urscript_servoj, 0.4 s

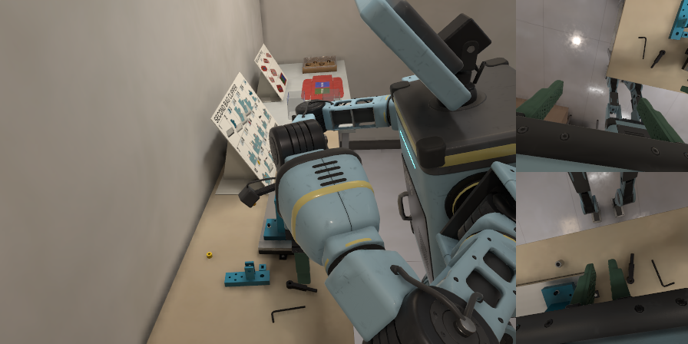R joints 91 24 -87 116 -87 93 92, 304 -55 171, -23 -1 -97, -1 100 -1, 20. L joints 125 59 -84 124 -64 105 -112, 329 259 383, -2 1 -100, -1 -100 -1, 110. Torso joints 500. Base. Camera 292 753 851, 18 -84 -52, -98 -14 -11
servoj([1.5866, 0.4223, -1.5271, 2.0258, -1.5123, 1.6166, 1.5979]) # right
rq_move(208) # right
servoj([2.1805, 1.0262, -1.4693, 2.1561, -1.1231, 1.8346, -1.9528]) # left
rq_move(0) # left
set_torso([0.500])
set_base([0.000, 0.000, 0.0000])

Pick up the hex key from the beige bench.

servoj([1.5375, 0.2370, -1.6019, 1.8204, -1.6887, 1.5447, 1.4730]) # right
